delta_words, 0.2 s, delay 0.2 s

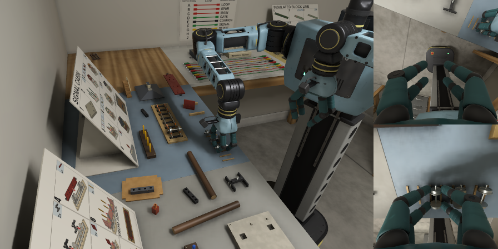R 148 571 685, 0 100 0, -34 0 94, 16, tips 19 -16 130, 19 17 131, -19 17 130, -19 -16 130. L 354 377 593, 1 100 0, -62 0 78, 30, tips 19 23 131, 19 -23 131, -19 -23 131, -19 23 131. Base. Camera 588, 3 58 82, 100 -4 0

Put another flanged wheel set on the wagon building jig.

R left 5 up 24 away 3 close 15t500508498i500488495m500488496r500511496 L right 0 open 1t500500500i500500500m500500500r500500500 B500500500
